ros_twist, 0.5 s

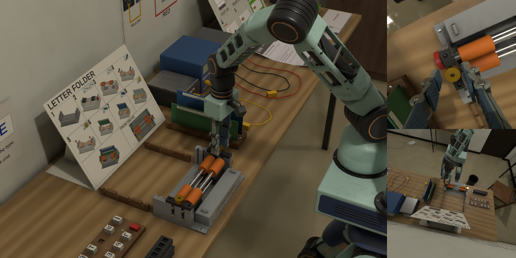R 444 -2 106, 1 -1 -100, 14 99 -1, 38. Base. Camera -127 1247 1150, 38 -72 -58, -88 -47 0

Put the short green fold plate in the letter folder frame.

twist: {linear: {x: 0.000, y: 0.000, z: 0.034}, angular: {x: 0.00, y: 0.00, z: 0.12}}
gripper: {position: 0.038}
cmd_vel: {linear: {x: 0.000, y: 0.000}, angular: {z: 0.000}}
